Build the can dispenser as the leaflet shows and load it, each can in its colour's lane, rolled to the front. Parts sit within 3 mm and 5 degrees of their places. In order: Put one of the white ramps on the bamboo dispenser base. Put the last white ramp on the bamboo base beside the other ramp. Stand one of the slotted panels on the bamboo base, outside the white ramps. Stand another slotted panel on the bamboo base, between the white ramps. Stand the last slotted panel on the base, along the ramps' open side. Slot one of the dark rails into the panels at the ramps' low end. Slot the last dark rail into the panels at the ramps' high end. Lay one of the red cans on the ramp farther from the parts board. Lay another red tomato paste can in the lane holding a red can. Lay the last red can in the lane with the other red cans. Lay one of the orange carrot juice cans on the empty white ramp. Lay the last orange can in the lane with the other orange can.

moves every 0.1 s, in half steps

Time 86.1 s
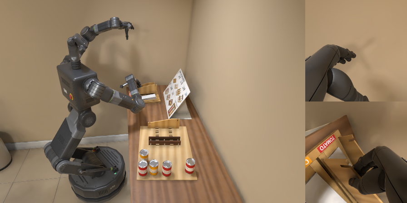C534 R467744660547587514471500596000t515539625i522555625m504554625r488553620l473551609e473717558 L453620680519587546467550420096t515512623i521394624m504394625r487393622l472396602e370620670

Ri497483492m500494497
hold
R498502499505500496500
R498506499508502491500
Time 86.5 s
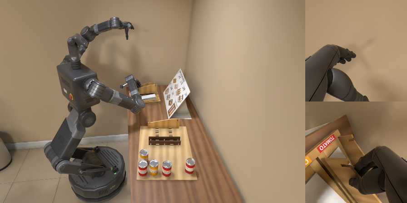C534 R467745660548586515471499596000t515539625i521555625m504554625r488552619l473551609e473717557 L453620680519587546467550420096t515512623i521394624m504394625r487393622l472396602e370620670

R497510498512502488500
R496508500513502487500
R497508501513500487500
R496506500512500488500
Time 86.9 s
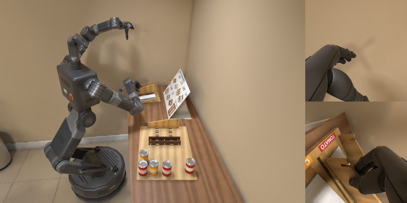C534 R467747661555580521472494596000t515539625i521555625m504554625r488552619l473551609e471721555 L453620680519587546466550420096t515512623i521394624m504394625r487393622l472396602e370620670

R497502501509500494500
R497500498
R498498499501500498500
hold
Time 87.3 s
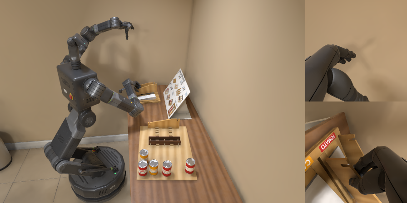C534 R467747661557579524472492596000t515539625i521555625m504554625r488552619l473551609e470722553 L453620680519587546467550420096t515512623i521394624m504394625r487393622l472396602e370620670

hold
R500496500494502499500
R498496499488504497500
R497496501486504496500
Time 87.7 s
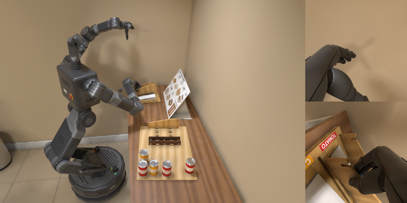C534 R467747661558579519473497596000t515539625i521555625m504554625r488552619l473551609e470722555 L454620680519587546466550420096t515512623i521394624m504394625r487393622l472396602e370620670

R498498499485504498500
R498496499483504497500
R498496499485504498500t501532484i498482491r501496498
R498496499490502497500
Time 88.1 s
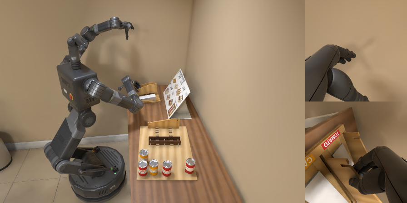C534 R467747661559580509476507597000t515539625i523555625m504554625r488552619l473551609e469719560 L453620680519587546467550420096t515512623i521394624m504394625r487393622l472396602e370620670

R498498499
Ri496484493r500496498
R499498497500500500500
hold
hold
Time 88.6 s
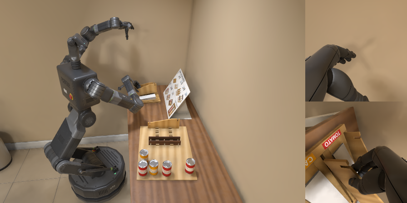C534 R467747660560580508476508597000t516539625i525554625m504554625r488553620l473551609e469719561 L453620680519587546466550420096t515512623i521394624m504394625r487393622l472396602e370620670

R498496499503504499500
R498496499504508498500
R497498501507510497500
R498498499505508496500
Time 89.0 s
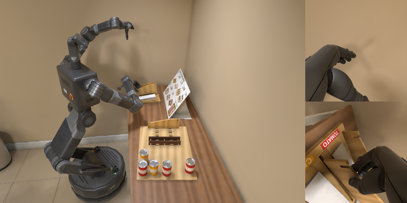C534 R467747661561579507480506598000t515539625i525554625m504554625r488553620l473551609e468720562 L453620680519587546467550420096t515512623i521394624m504394625r487393622l472396602e370620670

R497504498504506498500i495483492r501495497
R497508498
R496508495
R495506492
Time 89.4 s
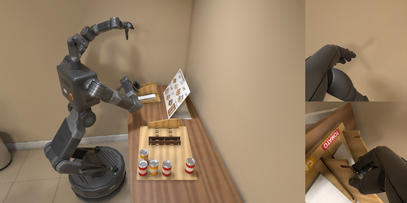C534 R466748661562578507483505598000t515539625i524555625m504554625r488553619l473551609e467721561 L453620680519587546467550420096t515512623i521394624m504394625r487393622l472396602e370620670

R492506493
R495508497500500500500
Rt501532484i496482491r500497498
R498500499
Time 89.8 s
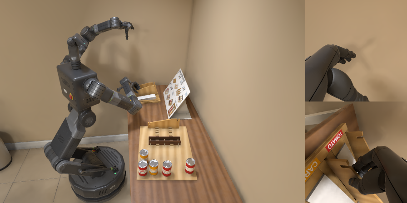C534 R466750660561579507483505598000t515539625i523555625m504554625r488553619l473551609e467722561 L453620680519587546467550420096t515512623i521394624m504394625r487393622l472396602e370620670

R498498499500500500500
hold
hold
R497498501497500505500
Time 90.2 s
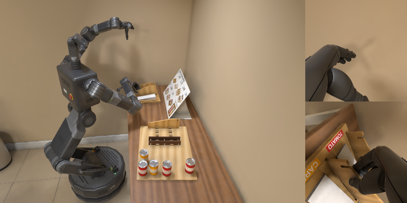C534 R465750660561579507482505598000t515539625i523555625m504554625r488553619l473551609e467722561 L453620680519587546467550420096t515512623i521394624m504394625r487393622l472396602e370620670

R497502501497498510500
R499504502497498512500
R503504499498498511500e507492500
R504502500499500509500
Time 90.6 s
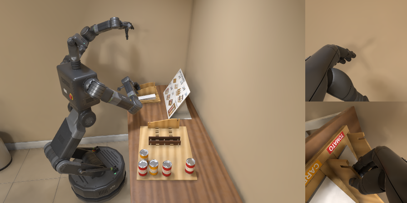C534 R465751660555583506481506598000t515539625i523555625m504554625r488553619l473551609e467721561 L453620680519587546466550420096t515512623i521394624m504394625r487393622l472396602e370620670

R505500499499500506500
R503500499500500504500
hold
Rt503532484m500493497r501497499
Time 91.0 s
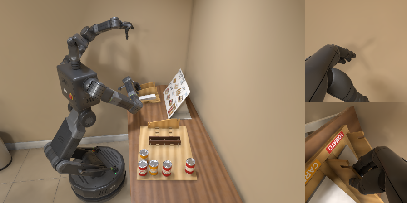C534 R466752661552585505481506598000t515539625i523555625m504554625r488554619l473551609e468721561 L453620680519587546466550420096t515512623i521394624m504394625r487393622l472396602e370620670

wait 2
R499498497500500500500t501517493i498491496m501496498r500498499
Rt500499500i500499500m501500500r499500500
Ri500501500m500501500r500501500l500501500
R498498499t500499500i501502500m500502500r500502500l500502500
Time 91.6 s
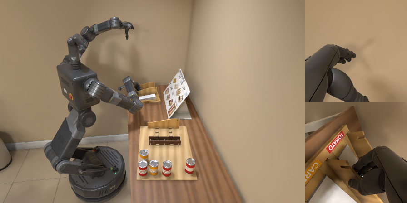C534 R466752660552585505481506598004t515537625i522556625m504555625r488554619l473551609e468721561 L453620680519587546467550420096t515512623i521394624m504394625r487393622l472396602e370620670

Rt500499500i500502500m500503500r500503500l500503500
Rt500498500i500502500m500503500r500503500l500504500
Rt500492499i500508500m500508500r500510501l500508500
Ri499508500r500510502l500508500
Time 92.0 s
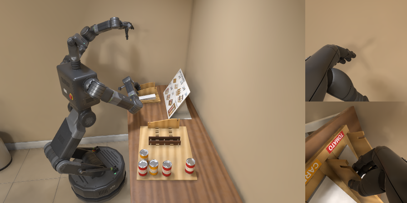C534 R466752660552585505481506598011t515534625i523559625m504560625r488559619l473557609e468721561 L453620680519587546467550420096t515512623i521394624m504394625r487393622l472396602e370620670

Ri499505500l500507500
Rt500498500i499501500r499501501l499507500
R498486499
R499466497
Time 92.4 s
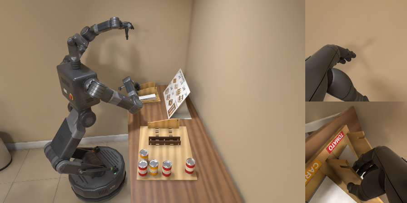C534 R466752660552585505481506598021t515529624i522564625m504565625r487565621l473566609e468720561 L453620680519587546467550420096t515512623i521394624m504394625r487393622l472396602e370620670

R501438494
R506416483499502502500
R513406463500502504500t500502500m500499500r500499501l500499500
R524412437500504507500t500507498i499497499m500498499
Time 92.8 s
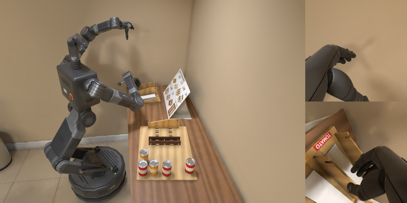C534 R467737657551586505481506598020t515529624i522564625m504564625r487565621l472567609e472716561 L453620680519587546467550420096t515512623i521394624m504394625r487393622l472396602e370620670

R532430412502504508500t500503500i499500500m500499500
R540448396503504511500t500507498i500497499m500498499l500499500
R543464386503504514500t501510497i500495499m500497499
R543474383503506514500t500497501i500500501m500500501
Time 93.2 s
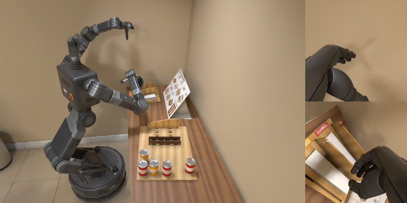C534 R474726639545589506483502599009t515537622i521561624m504562624r487564622l473565609e479713546 L454620680519587546466550420096t515512623i521394624m504394625r487393622l472396602e370620670

R544482381502506513500t500497501i500502501m500501501
R544492381502506513500t499492502
R544500381502506513500e506472359
R542508380502506513500
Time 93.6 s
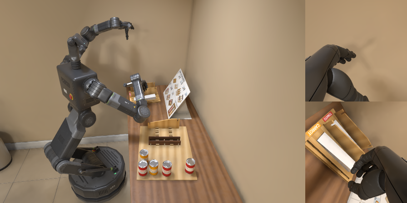C534 R483725616538592506487499599016t515532624i521563625m504563625r487564622l473565609e483710520 L454620680519587546466550420096t515512623i521394624m504394625r487393622l472396602e370620670

R543514383502506513500
R543520383502506513500
R542524385502506513500
R541526387502504513500
